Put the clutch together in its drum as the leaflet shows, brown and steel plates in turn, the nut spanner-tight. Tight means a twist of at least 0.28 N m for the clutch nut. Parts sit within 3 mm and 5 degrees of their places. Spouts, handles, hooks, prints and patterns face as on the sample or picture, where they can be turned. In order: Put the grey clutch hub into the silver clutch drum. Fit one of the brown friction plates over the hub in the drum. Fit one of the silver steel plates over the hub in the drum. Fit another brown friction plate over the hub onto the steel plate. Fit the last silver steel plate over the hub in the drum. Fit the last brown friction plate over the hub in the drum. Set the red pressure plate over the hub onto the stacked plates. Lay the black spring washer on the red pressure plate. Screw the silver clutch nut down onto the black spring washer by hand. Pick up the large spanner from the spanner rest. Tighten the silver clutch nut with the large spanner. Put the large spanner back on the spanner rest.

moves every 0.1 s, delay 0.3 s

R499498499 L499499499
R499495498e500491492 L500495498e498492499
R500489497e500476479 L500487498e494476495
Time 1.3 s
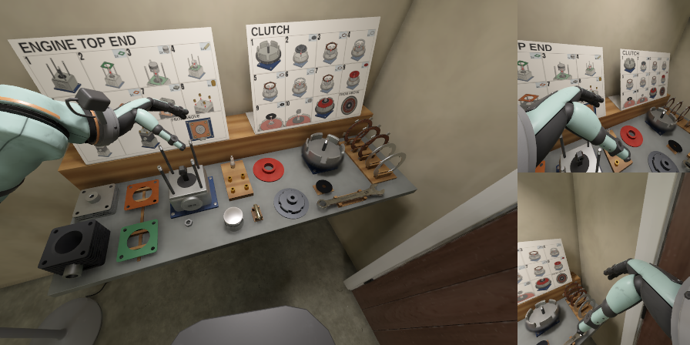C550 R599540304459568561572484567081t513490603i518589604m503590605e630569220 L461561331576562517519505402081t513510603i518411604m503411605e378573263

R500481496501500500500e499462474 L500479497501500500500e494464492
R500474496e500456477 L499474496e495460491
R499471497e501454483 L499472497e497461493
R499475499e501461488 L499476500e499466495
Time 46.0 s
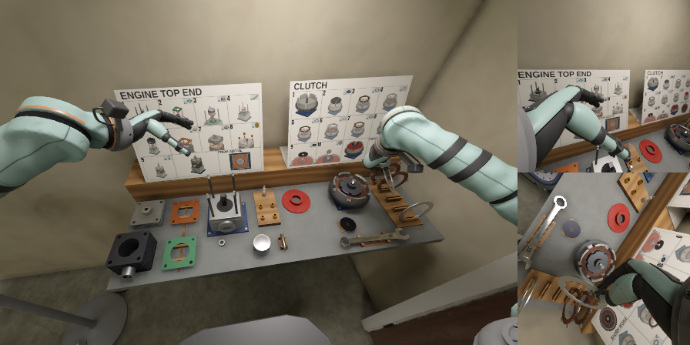C546 R591602358575563520435566538000t513536604i514546605m506537553e618568286 L459563340576562517519504402081t513510603i518411604m503411605e374561266

R494506497501485489500
R494507498501485489500
R494508498501485489500
R494509497502485489500t502509497m500501499
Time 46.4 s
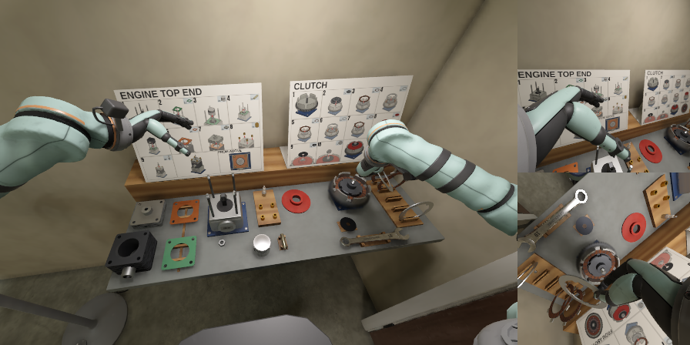C546 R588605358578550538440577523000t513536604i514546605m505537553e616572286 L459563340576562517519504402081t513510603i518411604m503411605e374561266

R494509497502485489500
R495510497502485489500
R495511498502485489500
R495512498502485489500
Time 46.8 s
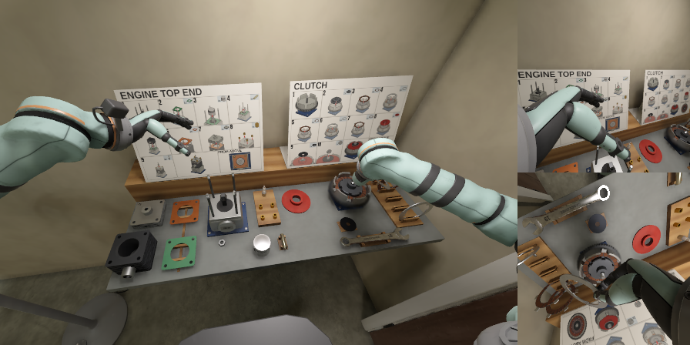C546 R585610358573534559451587510000t513536604i514546605m505537553e617575284 L459563340576562517519504402081t513510603i518411604m503411605e374561266

R495511498502486489500
R496511497503486489500
R496512498504485489500
R496513498504485490500
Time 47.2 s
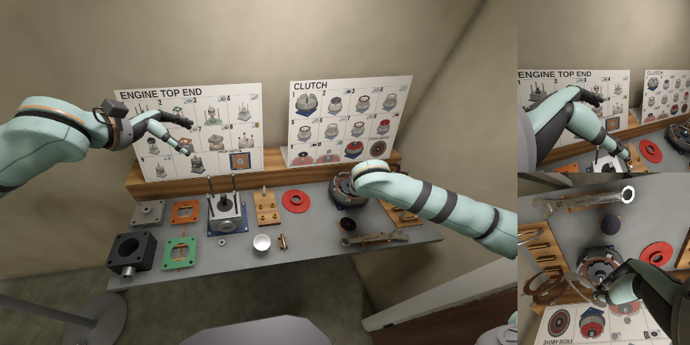C546 R583614358564522574464593504000t514535605i514545605m505538553e617578281 L459563340576562517519504402081t513510603i518411604m503411605e374561266

R496513498505485490500
R497514497506485490500
R497513498506486491500
R497510498505489494500
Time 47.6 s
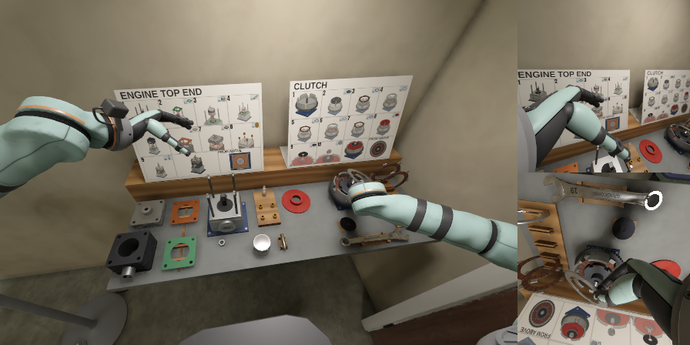C546 R580621358545507589481598503000t514535605i514545605m505538553e619579278 L459563340576562517519504402081t513510603i518411604m503411605e374561266

R498506499503492496500
hold
R500499499501499499500
hold
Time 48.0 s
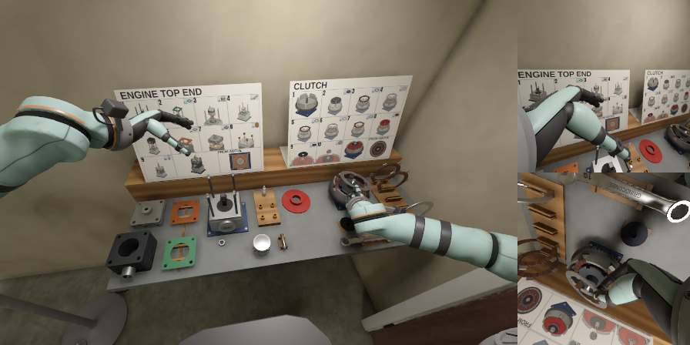C546 R578626358528495596491599508000t514535605i514545605m505538553e620580275 L459563340576562517519504402081t513510603i518411604m503411605e374561266

hold
R499502499501500496500
R499506498501499493500
R499508498501499493500
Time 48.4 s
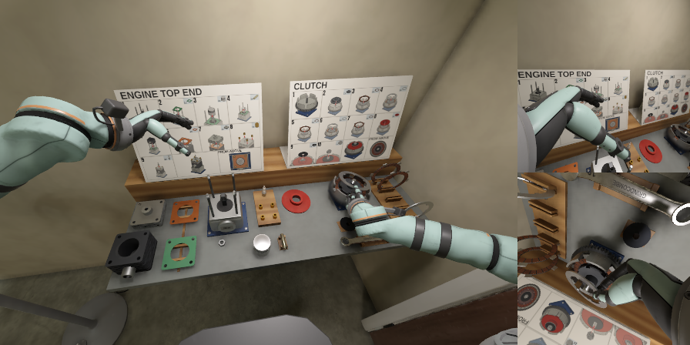C546 R578626358526493596493599509000t514535605i514545605m505538553e620580274 L459563340576562517519504402081t513510603i518411604m503411605e374561266

R499510499501500495500
R499509499501500497500
R499507499
R500506499
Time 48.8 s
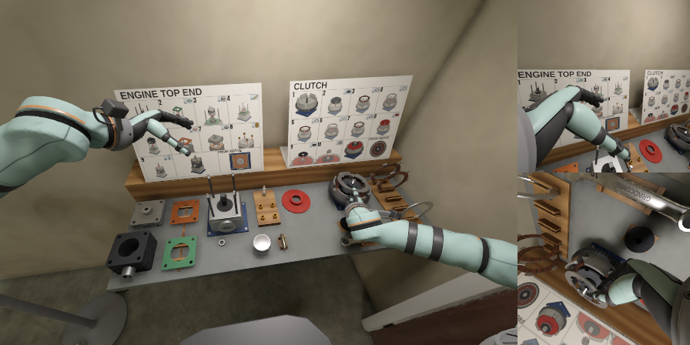C546 R578629358524490597500600510000t514535605i514545605m505538553e619583275 L459563340576562517519504402081t513510603i518411604m503411605e374561266

R500505498t500508497i501492497
Rt500503499i500497499
R500498499t500499500i500501500
R500497499t500499500i500502500
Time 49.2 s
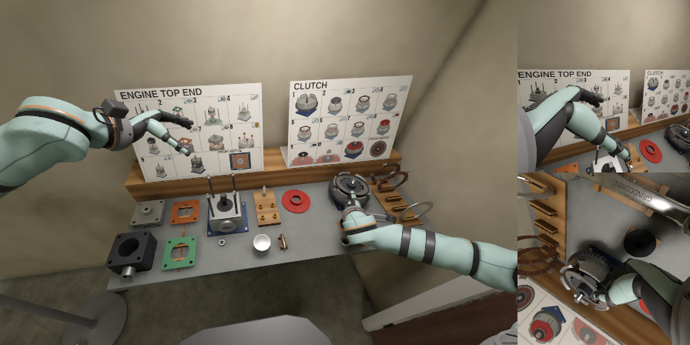C546 R578633358524489596503599511000t514535605i514545605m505538553e617586275 L459563340576562517519504402081t513510603i518411604m503411605e374561266

R499496499t500499500i500503500
Rt500498500i500503500
R500498499t500494499i499506500m500500501
Ri499507500m500500502
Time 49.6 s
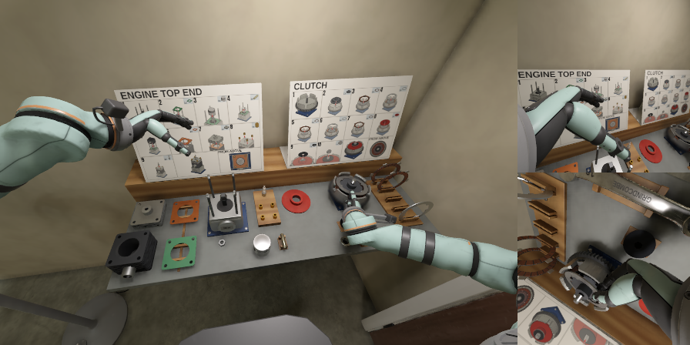C546 R578634358524489597503599511000t514533605i514546605m506538553e617586275 L459563341576562517519504402081t513510603i518411604m503411605e374561267

Rt499496500i498508501m500499506
Ri498509501m500497505
Ri498510501m500499506
R498500495i498510501m500501503
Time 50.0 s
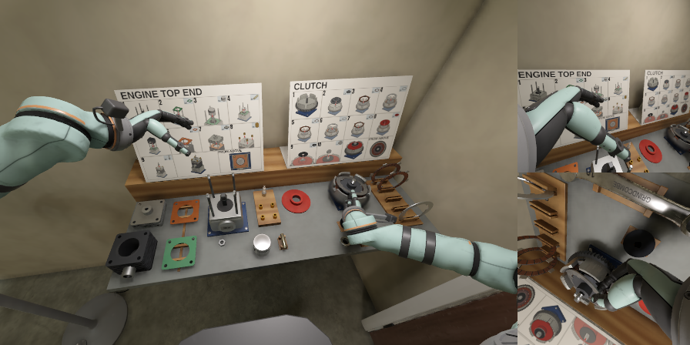C546 R578633358524489596503599511002t514528604i514548604m506538554e617586275 L459563341576562517519504402081t513510603i518411604m503411605e374561267

R495500488t500499500i498511502m500501503
R495494487502503504500t500497499i498512501
R495485490504507509500t500497500i499511501
R495478493505510512500m500500501
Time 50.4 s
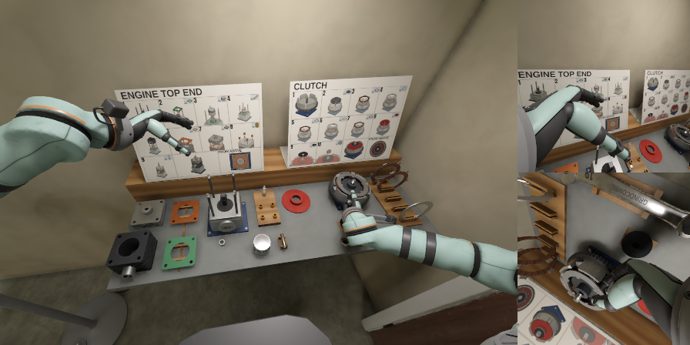C546 R577633357524489597503599510005t513527605i513552604m506536560e617586275 L459563341576562517519504402081t513510603i518411604m503411605e374561267

R495476495506511514500i500502500
R498479499506511514500i500494500
R503484502506512514500i501491500
R507489504506512514500
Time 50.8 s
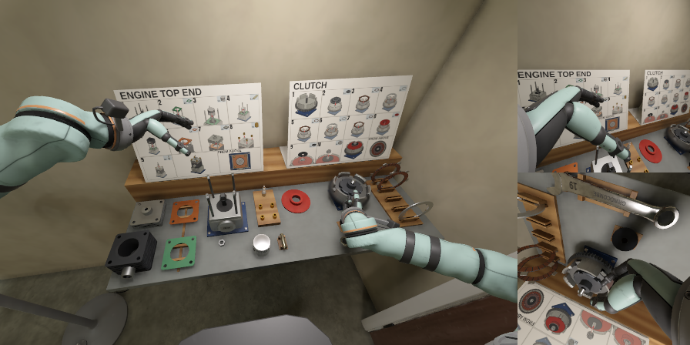C546 R575627353536489592490598516014t513524605i512564606m506537562e617588272 L459563341576562517519504402081t513510603i518411604m503411605e374561267

R509493506506511514500
R509494507506511514500
R509494507506512513500
R509494507506512514500
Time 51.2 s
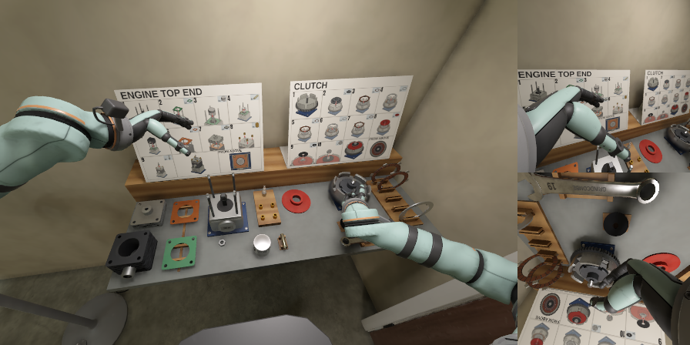C546 R577621354552490585475593526011t513524605i513557606m506537562e616591270 L459563341576562517519504402081t513510603i518411604m503411605e374561267

R510494507506511514500
R510493507505511514500
R510493507505511514500
R510494507506511513500
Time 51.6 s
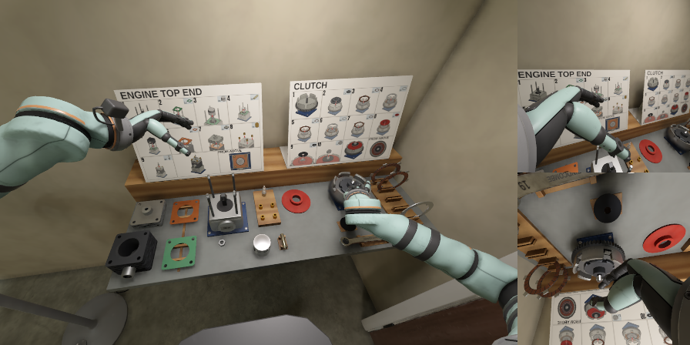C546 R583619357570498572460582541010t513524605i513556606m506537562e614595270 L459563341576562517519504402081t513510603i518411604m503411605e374561266

R510493507506511513500
R510493508506511514500
R510494508506512514500
R510494507505512514500
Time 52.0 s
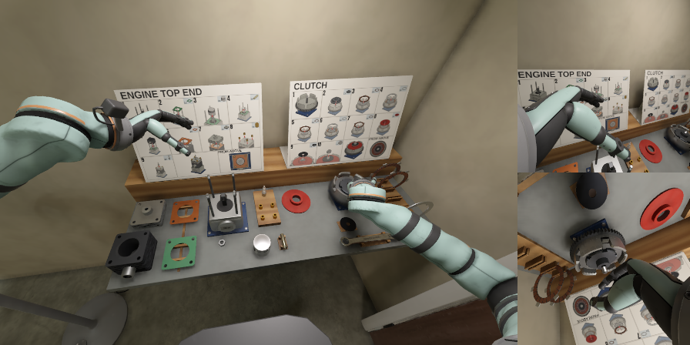C546 R588617361580509559452569555010t513524605i513556606m506537562e612598270 L459563341576562517519504402081t513510603i518411604m503411605e374561266

R510494507506511514500
R510495507506511513500
R510495507506511513500
R510495507506511514500
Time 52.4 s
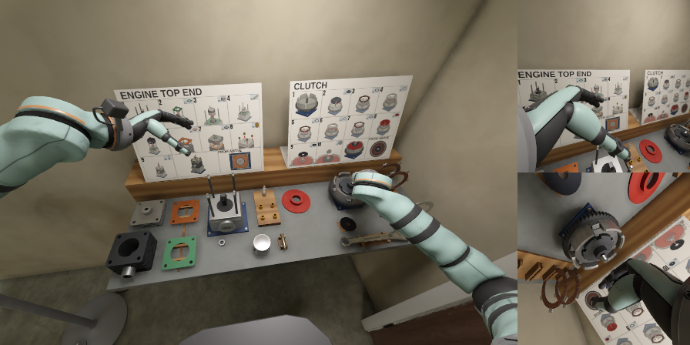C546 R592616364586523545450553569010t513524605i513556606m506537562e608601271 L459563340576562517519504402081t513510603i518411604m503411605e374561266

R511495507506511514500
R511496507505511514500
R511497507505512514500
R511497507506512513500
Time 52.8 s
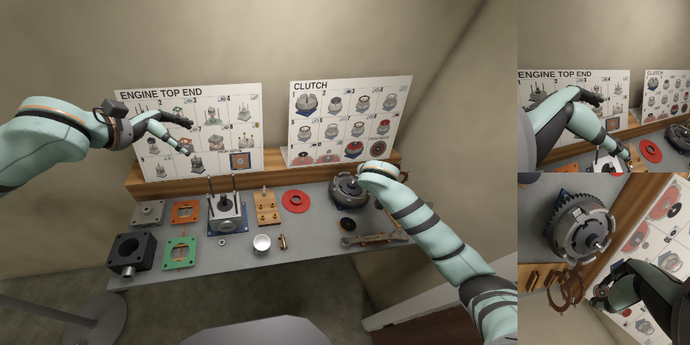C546 R597615367586538533454535581010t513524605i513556606m506537562e605603273 L459563340576562517519504402081t513510603i518411604m503411605e374561266

R511496507506511513500
R511496507506511514500
R511497507506511514500
R511497507505511513500
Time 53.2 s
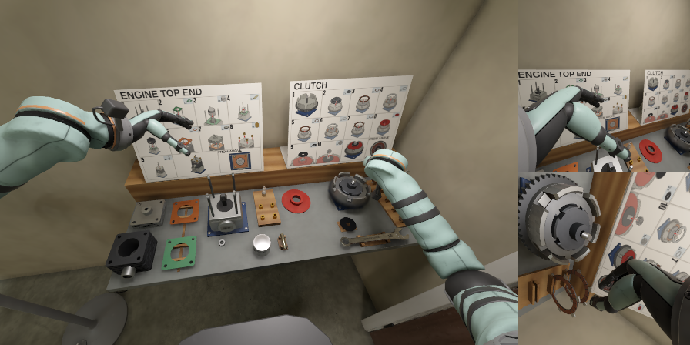C546 R601615370582553522462522590010t513524605i513556606m506537562e601605276 L459563340576562517519504402081t513510603i518411604m503411605e374561266

R511497507505511513500
R511497507506511514500e496498508
R512497506506512514500e497497508
R512499505506512513500
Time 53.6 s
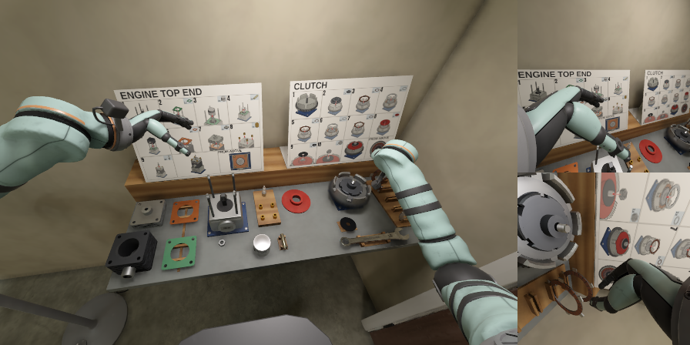C546 R607614374571570513477505597010t513524605i513556606m506537562e598605279 L459563340576562517519504402081t513510603i518411604m503411605e374561266

R511503504506511513500
R510508502504508510500
R509512501502504505500
R509513500501502502500
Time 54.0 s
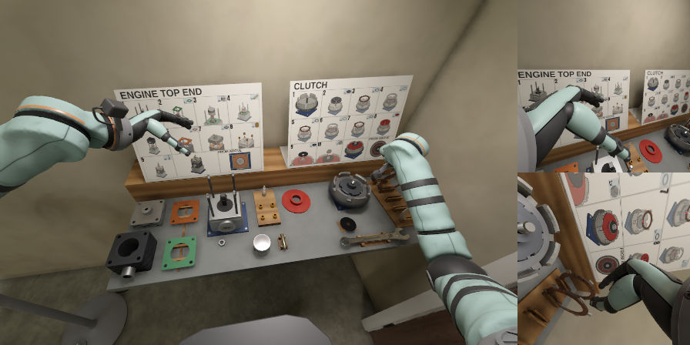C546 R612615377556583508495494600010t513524605i513556606m506537562e596605282 L459563340576562517519504402081t513510603i518411604m503411605e374561266

R509513500
R508513500
R507511500
R505507499
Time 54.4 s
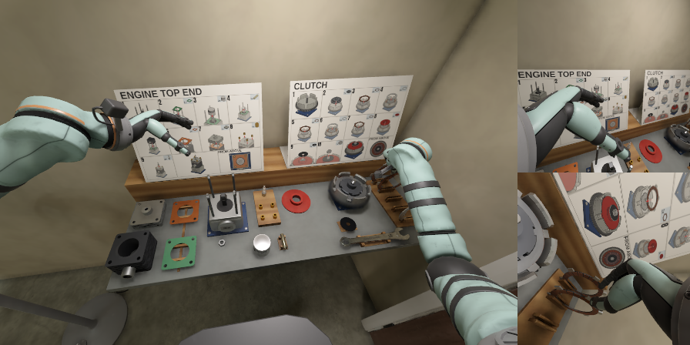C546 R616621378550587507502491600010t513524605i513556606m506537562e595605282 L459563340576562517519504402081t513510603i518411604m503411605e374561266

hold
hold
hold
hold
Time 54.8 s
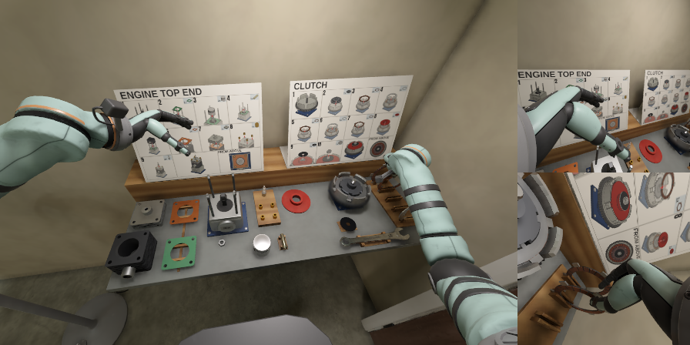C546 R618626378550587507502491600010t513524605i513556606m506537562e596605281 L459563340576562517519504402081t513510603i518411604m503411605e374561266

R499499500
R499499501501500499500t500504500i500496500
Rt500506500i500493500
hold
R500498499t500506500i501493500
Rt500506500i501493500
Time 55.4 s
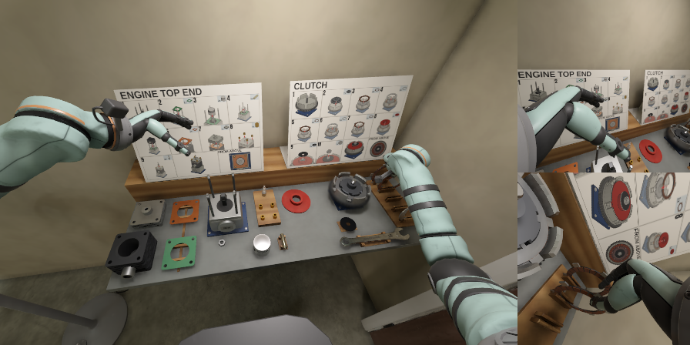C546 R618626379550586507502490600009t513524605i513555606m506537562e596605281 L459563340576562517519504402081t513510603i518411604m503411605e374561266

Rt500506499i501493499
hold
Rt500505498i501494498
R499497499t501509497i502490497m500500498
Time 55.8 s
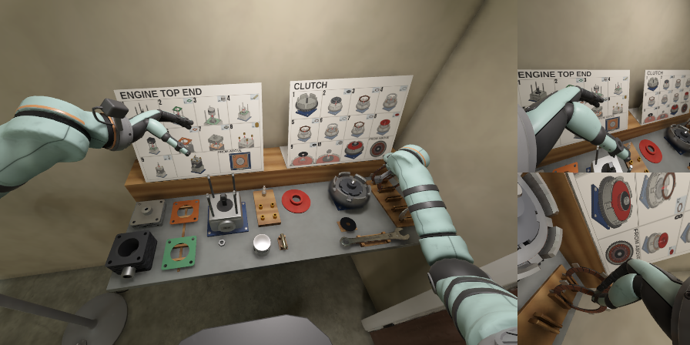C546 R618626379550586508502490599000t513531605i513547606m506537562e596605281 L459563340576562517519504402081t513510603i518411604m503411605e374561266

R497491499t501512495i502488495m500500497
R495483498t501511496
R492474497498497500500t501512496m500500497
R489468497496494501500i502489496m500500497
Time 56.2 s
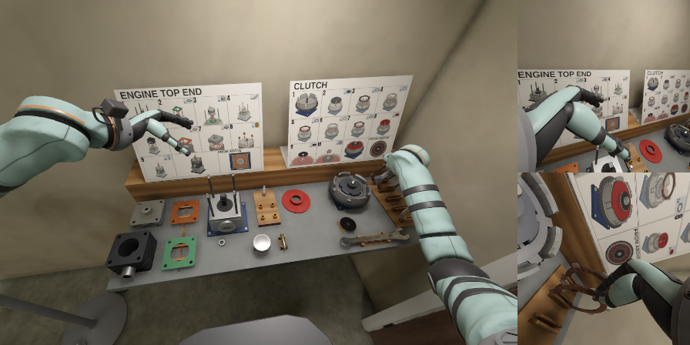C546 R618626379551586508502490599000t513533605i514544606m506537562e596605281 L459563340576562517519504402081t513510603i518411604m503411605e374561266

R487467498494491502500
R487470498491487503500
R487472497489485503500i502488495m500500497
R487475496489484502500
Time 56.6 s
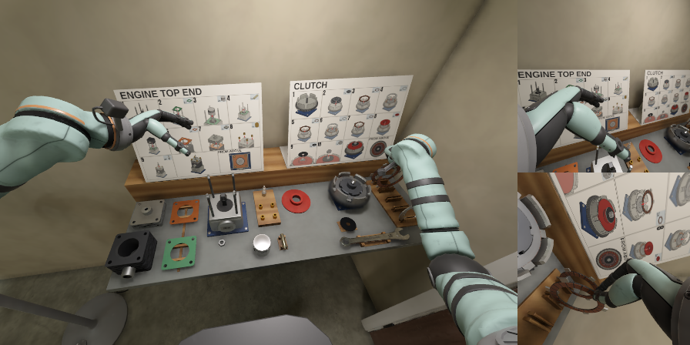C546 R615618378550586507499492600000t513534604i514544605m506537558e596603283 L459563340576562517519504402081t513510603i518411604m503411605e374561266

R487480494490484501500
R487485493490484499500m500501498
R487490491490485496500
R486493490490485495500
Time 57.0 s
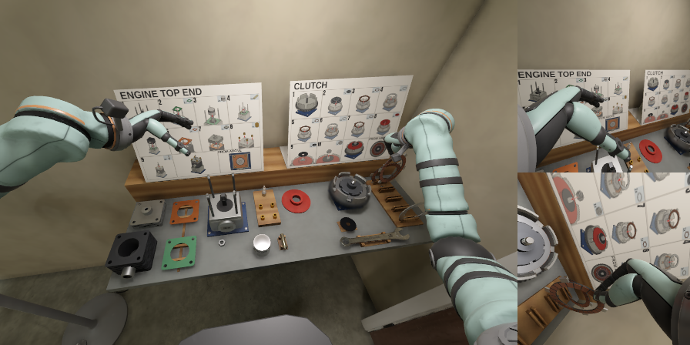C546 R609606377546589505479506598000t512534605i514544606m506537555e597597289 L459563340576562517519504402081t513510603i518411604m503411605e374561266

R486496490490485495500
R487497490491485494500
R486498489492485493500
R486499489493485493500
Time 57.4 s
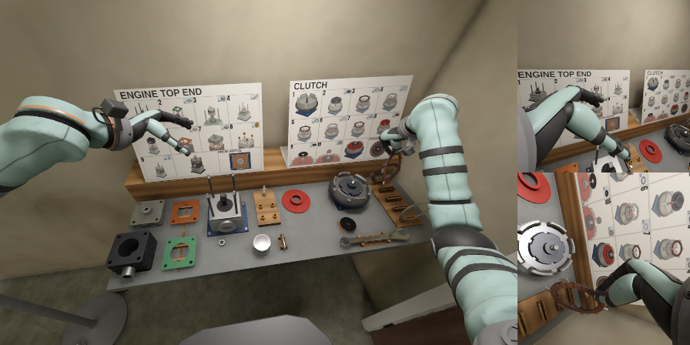C546 R603600374549587502454524586000t512534605i514544605m506538553e597593293 L459563340576562517519504402081t513510603i518411604m503411605e374561266

R487500489493484492500
R487501489494484491500
R486502489495485490500
R487503489495485490500
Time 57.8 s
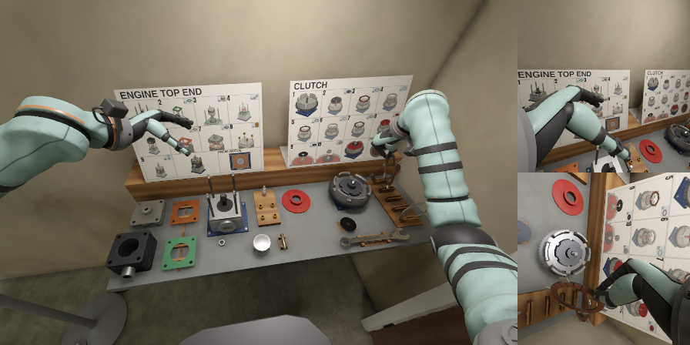C546 R597600369557582504439539569000t512534605i514544605m506538553e597593293 L459563340576562517519504402081t513510603i518411604m503411605e374561266

R488503489496485490500
R489504490497485490500e498506496
R490505491498485490500e497508495
R491506492499485490500t503512496i502489496
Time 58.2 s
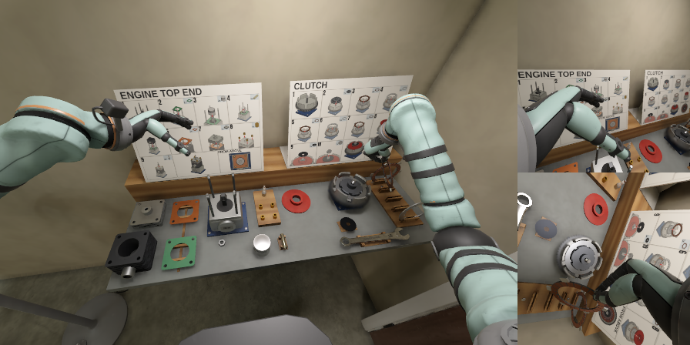C546 R592601365567573513432554549000t512534605i514544605m506538553e598593292 L459563340576562517519504402081t513510603i518411604m503411605e374561266

R492507493499485490500
R494507494500485489500
R495508494501485489500
R494509494501484489500
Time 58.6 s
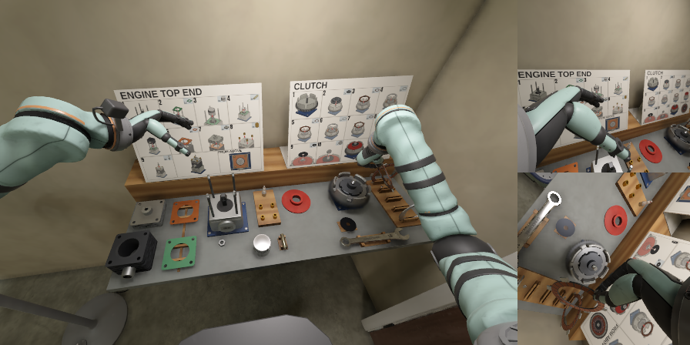C546 R588603363573563526432565533000t512534605i514544605m506538553e598597289 L459563340576562517519504402081t513510603i518411604m503411605e374561266

R494509494501484490500
R495510494501485490500
R496511495502485489500
R495512495503485489500
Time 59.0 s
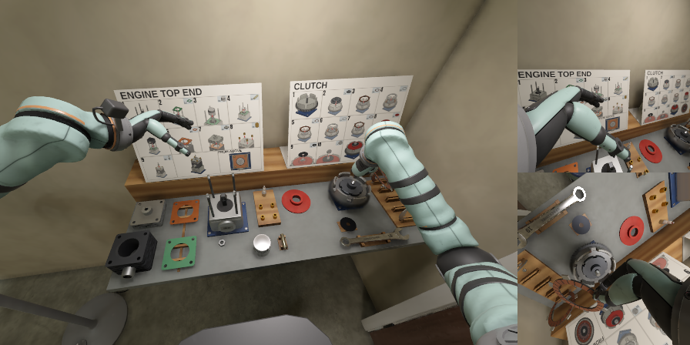C546 R585608361574549546439577516000t513534605i514544606m506538553e600599285 L459563340576562517519504402081t513510603i518411604m503411605e374561266

R495512494502485490500
R496513494502484490500
R496513495503484489500
R496513495503485489500
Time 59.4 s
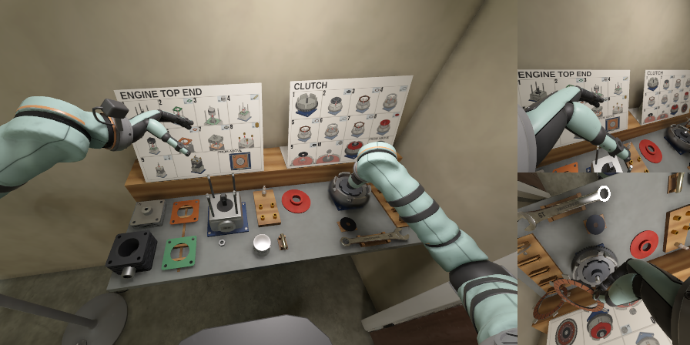C546 R582613359568535564450586505000t513534605i514544606m506538553e603601278 L459563340576562517519504402081t513510603i518411604m503411605e374561266

R496514495504485490500
R496514495505484491500
R496514495506484491500
R497514495506485492500
